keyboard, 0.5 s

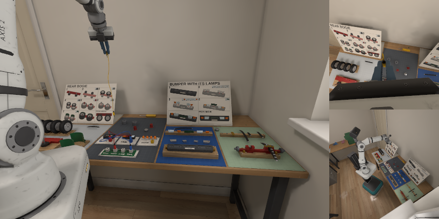R -314 -50 874, -9 83 55, 99 1 15, 9. Base. Camera 425, -1 32 95, 100 4 0

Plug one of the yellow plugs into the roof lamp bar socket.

> x9
